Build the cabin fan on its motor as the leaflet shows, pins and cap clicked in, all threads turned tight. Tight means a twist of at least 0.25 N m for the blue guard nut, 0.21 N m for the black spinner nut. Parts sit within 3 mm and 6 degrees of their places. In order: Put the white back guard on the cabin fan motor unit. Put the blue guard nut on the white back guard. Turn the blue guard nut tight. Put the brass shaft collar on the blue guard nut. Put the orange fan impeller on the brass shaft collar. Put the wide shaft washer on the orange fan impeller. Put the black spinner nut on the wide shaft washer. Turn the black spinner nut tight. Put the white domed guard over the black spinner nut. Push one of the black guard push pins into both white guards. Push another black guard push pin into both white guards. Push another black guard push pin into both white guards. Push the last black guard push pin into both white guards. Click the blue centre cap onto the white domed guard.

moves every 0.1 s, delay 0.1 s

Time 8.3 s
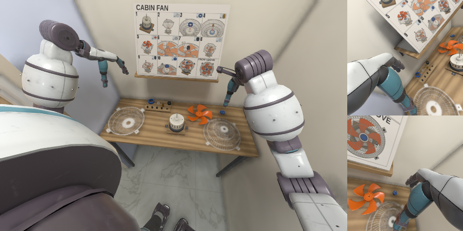C552 R575604367500600500552500585119t521486652i530630654m506630655e607613260 L420590387500600499448500414119t521513652i530370654m506370654e366612294 E531551

hold
Re492506501
Re478516503
Re469522504
R499500500e466522505
Re464519505
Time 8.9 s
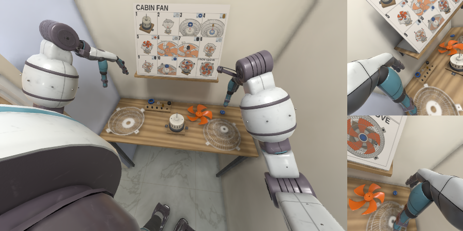C552 R575604367499600500552500585119t521486652i530630654m506630655e595621261 L420590387500600499448499414119t521513652i530370654m506370654e366611294 E531551

Re463517505
Re463516505
Re463514505
Re474509504
hold
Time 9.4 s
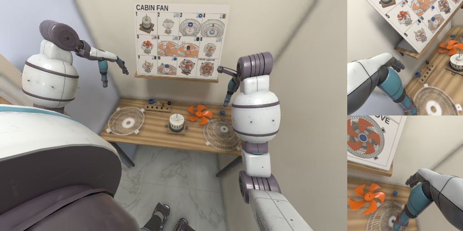C552 R575604367499600500552500586119t521486652i530630654m506630655e577628264 L421590387500600499448499414119t521513652i530370654m506370654e366612294 E531551

hold
R501500500
hold
hold
R499501498500498500500 L500505495
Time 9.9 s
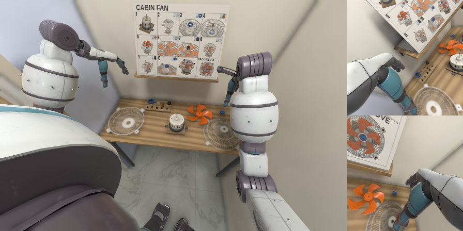C552 R575604367500600500552500586119t521486652i530630654m506630655e577629264 L420590387500600499448500414119t521513652i530370654m506370654e366612294 E531551

R499502494501495499500e511502491 L502513487502501500500
R500504489502491499500e522503483 L504523478503502500500
R501505484502488499500e531502477 L506530469504503500500
R500506481502485499500e535501473 L507534464505503500500
R500506480502484499500e537499471 L507537462505504500500
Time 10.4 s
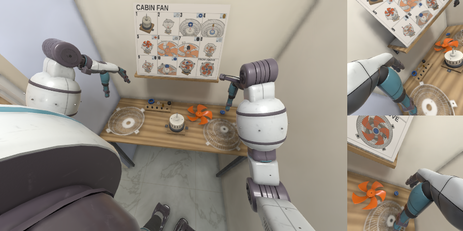C552 R575606361503600503535496593119t521486652i530630654m506630655e589630254 L423603374500600506445505417119t521513652i530370654m506370654e371625276 E531551

R500507481502484500500e537497470 L506537464504504500500
R499507481502483500500e531498470 L505536466504503499500
R500507481502483499500 L504530472503502499500
R500507480502484499500 L504522478502502500500
R500507480502484500500 L502513488
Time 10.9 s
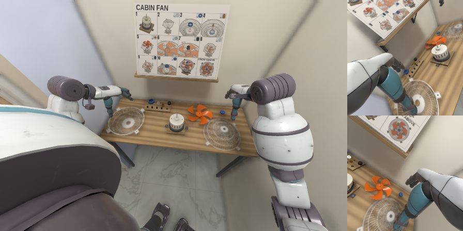C552 R574610350504600508505492600119t521486652i530630654m506630655e603630238 L425619358502599513441512420119t521513652i530370654m506370654e380637248 E531551

R500507481502483500500 L501506496
R500508482501483499500
R500508482501484499500
R500507482502484499500
R500499500500500500500
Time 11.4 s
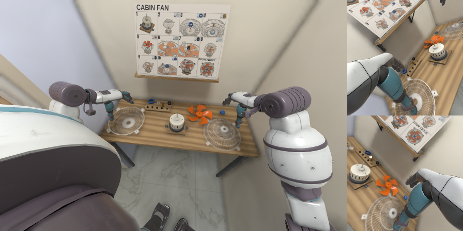C552 R574613343504599511484490598119t521486652i530630654m506630655e608631228 L426621356501599513441511420119t521513652i530370654m506370654e381637245 E531551

hold
hold
hold
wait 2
Re486509503
Re472517506
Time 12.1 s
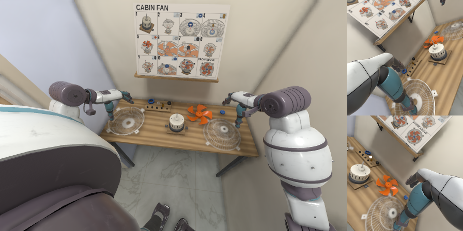C552 R574612344504599511484490598119t521486652i530630654m506630655e606632229 L426621357501599513441511420119t521513652i530370654m506370654e380637246 E531551

Re467519508
Re467516509
Re466515510
Re465513511
Re468511510
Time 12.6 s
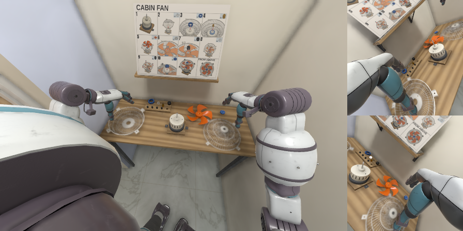C552 R574613344503599511484489598119t521486652i530630654m506630655e587641234 L426621357501599513441511420119t521513652i530370654m506370654e380637246 E531551

hold
R500500500e494502503
hold
hold
hold
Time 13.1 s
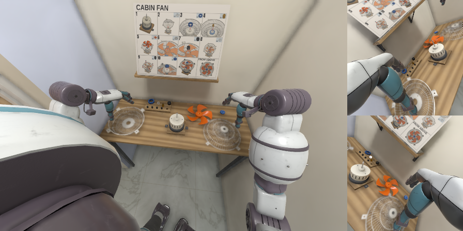C552 R574612343504599511484490598119t521486652i530630654m506630655e582642236 L426621357501599513441511420119t521513652i530370654m506370654e380637246 E531551

hold
R501500500 L501500500 B500500501
R503500499 L503500501 B500501502
R505500497 L506500502500501500500 B499501504
R507500496500501500500 L508500503500502500500 B499501506
R510500495500502500500 L510500504 B498502508
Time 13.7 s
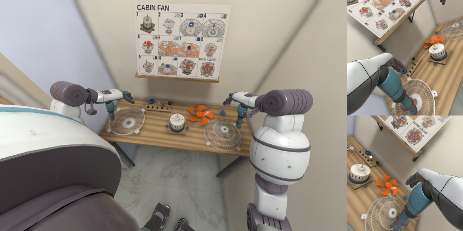C552 R576613343504599511484490598119t521486652i530630654m506630655e583642235 L428621357501599513440511421119t521513652i530370654m506370654e380637247 E531551

R512500494500502500500 L513500505500502500500 B498503510
R514500493500503500500 L516500505500503500500 B498503512
R516500492500503500500 L518499506501503500500 B498503514
R518501491500503500500 L520500507500503500500 B497503515
R520500489500503500500 L522500507500503499500 B496504517
